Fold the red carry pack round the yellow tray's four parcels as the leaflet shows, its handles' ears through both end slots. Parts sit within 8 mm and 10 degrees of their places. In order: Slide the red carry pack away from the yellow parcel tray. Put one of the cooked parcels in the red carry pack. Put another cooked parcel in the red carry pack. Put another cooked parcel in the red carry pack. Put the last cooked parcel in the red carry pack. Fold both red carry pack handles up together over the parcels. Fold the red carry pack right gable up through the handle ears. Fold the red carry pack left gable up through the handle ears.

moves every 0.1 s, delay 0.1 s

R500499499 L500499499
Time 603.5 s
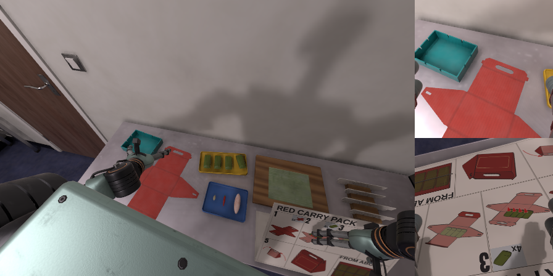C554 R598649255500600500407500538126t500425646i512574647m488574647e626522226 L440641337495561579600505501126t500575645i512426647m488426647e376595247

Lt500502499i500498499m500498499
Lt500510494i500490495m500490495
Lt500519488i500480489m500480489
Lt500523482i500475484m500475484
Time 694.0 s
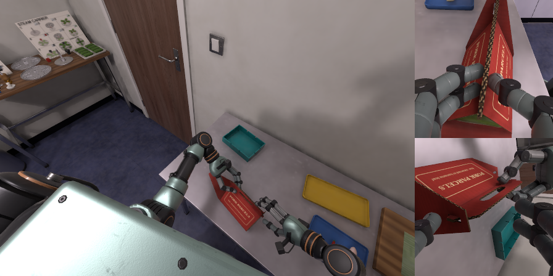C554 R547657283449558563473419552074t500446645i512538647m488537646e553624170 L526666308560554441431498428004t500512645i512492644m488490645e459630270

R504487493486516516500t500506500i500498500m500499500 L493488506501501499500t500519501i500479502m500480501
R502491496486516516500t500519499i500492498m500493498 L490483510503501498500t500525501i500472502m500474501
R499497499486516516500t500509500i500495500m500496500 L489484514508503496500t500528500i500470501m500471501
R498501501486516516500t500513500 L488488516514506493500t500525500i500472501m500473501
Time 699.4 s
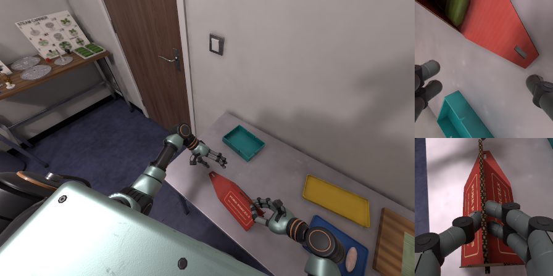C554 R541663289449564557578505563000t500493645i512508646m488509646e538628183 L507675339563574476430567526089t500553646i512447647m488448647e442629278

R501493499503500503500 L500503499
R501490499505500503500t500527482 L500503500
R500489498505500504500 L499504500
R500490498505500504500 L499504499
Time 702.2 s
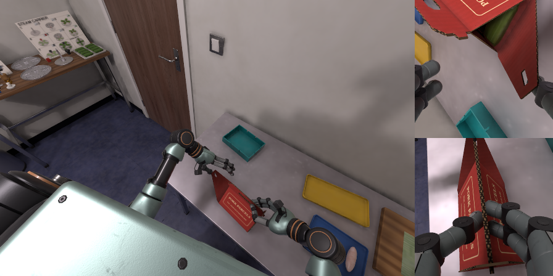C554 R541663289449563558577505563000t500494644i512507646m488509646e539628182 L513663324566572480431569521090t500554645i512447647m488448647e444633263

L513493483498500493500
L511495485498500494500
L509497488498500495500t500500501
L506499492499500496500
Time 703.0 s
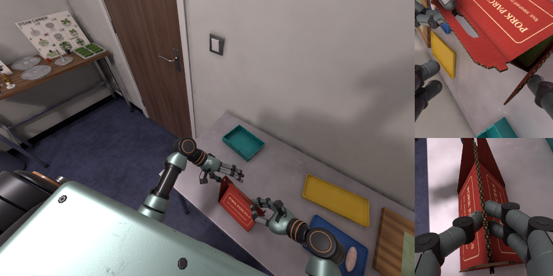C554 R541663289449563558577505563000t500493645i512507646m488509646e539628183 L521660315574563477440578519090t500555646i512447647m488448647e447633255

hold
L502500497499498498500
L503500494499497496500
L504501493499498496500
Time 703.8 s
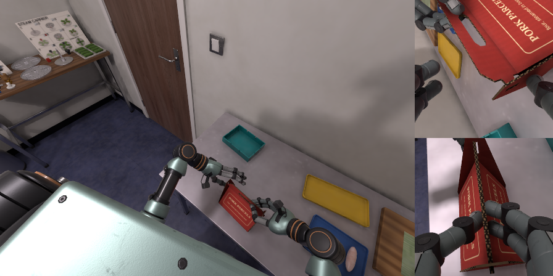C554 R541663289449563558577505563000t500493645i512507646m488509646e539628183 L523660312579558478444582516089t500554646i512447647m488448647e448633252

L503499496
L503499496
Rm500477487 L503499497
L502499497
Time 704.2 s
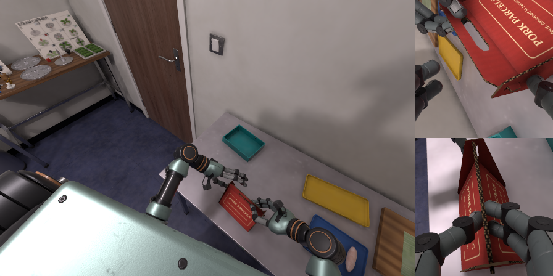C554 R541663289449563558577505563000t500493645i512507646m488509646e539628182 L525660310578558478444582516090t500554645i512447647m488448647e449633250

L502499497
R500500500
hold
Lt500497501
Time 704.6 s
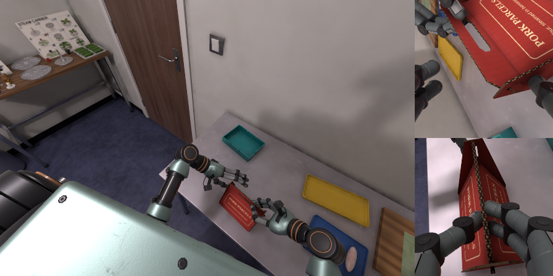C554 R542663289449563558577505563000t500493645i512507646m488509646e540628182 L525660310578558478444581516091t500556645i512447647m488448647e450633249

hold
R500499499
Lt500496501
Lt500496500
R499499500
Rt500523487i500480489m500479489
Rt500510495i500491496m500491496 L499498501
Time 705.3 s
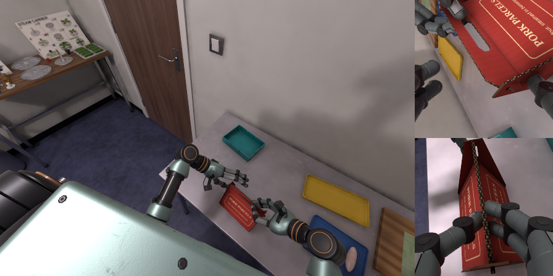C554 R542663289449563558577505563000t500494645i512507646m488509646e540628182 L525660310578558478444581516090t500555646i512447647m488448647e450633249

Rt500499500i500501500m500501500 L496497503
Rt500498500i500502500m500502500 L490494507
Rt500497500i500503500m500503500 L484491511
Rt500497500i500504500m500504500 L478486515t500501500
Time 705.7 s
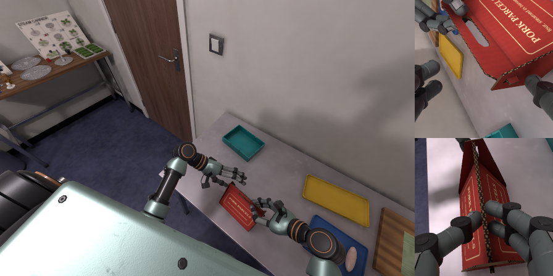C554 R542663289449563558578505563002t500491645i512509647m488511646e540628182 L522659312578558477444582516087t500552646i512447647m488448647e447633251

Rt500488500i500511500m500510500 L473482517t500502500
R501498498t500481500i500518500m500518500 L472481516
R503495495t500475500i500524500m500524500 L473480515
R507490489t500480500i500520500 L479484511
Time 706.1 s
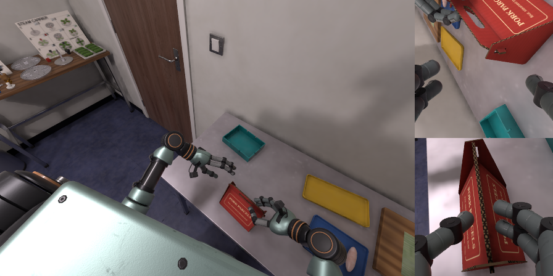C554 R542663288449563558578505563028t500477645i512521647m488523646e541628182 L511652319578558478444582515089t500553646i512447647m488448647e435632260

R512486483m500511500 L485489507
R515483476 L493494503
R517482471500500500500
R516483470
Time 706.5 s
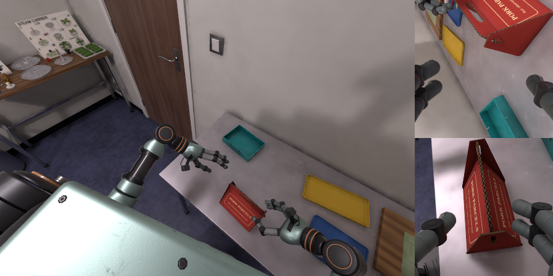C554 R547657281449563558578505563058t500462645i512537647m488537646e552625173 L506648322578558477444582515089t500554646i512447647m488448647e425630266

R515484472
R511487476
R507490482
R504494490
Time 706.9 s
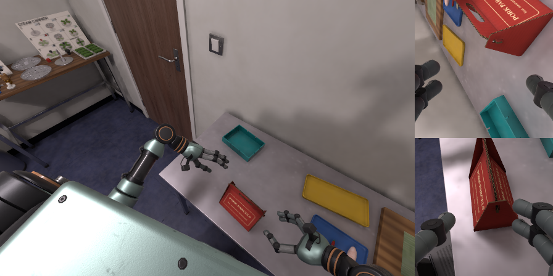C554 R553651270449563558578505563059t500461645i512537647m488538646e579611158 L506648322578558477444582516089t500554646i512447647m488448647e425630266

hold
hold
R499499499
hold
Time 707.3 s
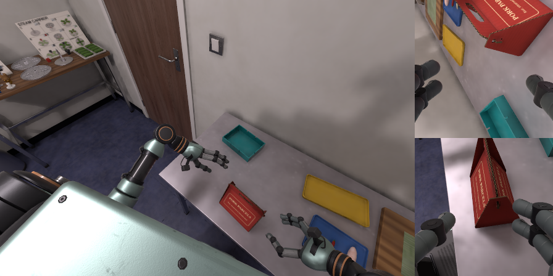C554 R554650269449563558578505563059t500461645i512537647m488538646e587604156 L506648322578558477444582515089t500554646i512447647m488447647e425630266

hold
hold
hold
hold
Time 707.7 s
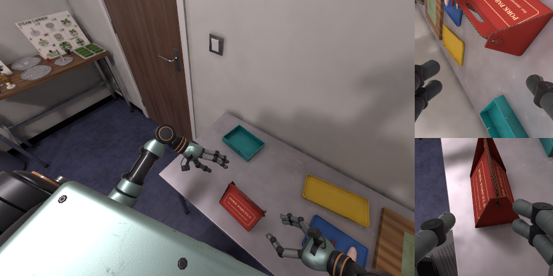C554 R554650268449563558578505563059t500461645i512537647m488538646e587604156 L506648322578558477444582515089t500554646i512447647m488448647e425630266

hold
hold
hold
hold
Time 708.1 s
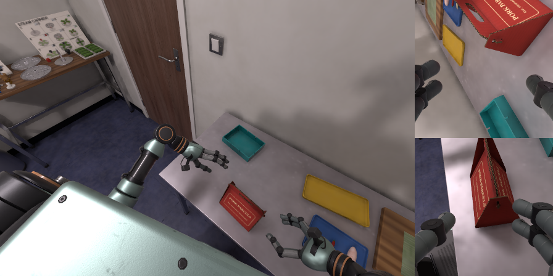C554 R554650268449563558578505563059t500461645i512537647m488538646e587604156 L506648322578558477444582515089t500554646i512447647m488447647e425630266

done
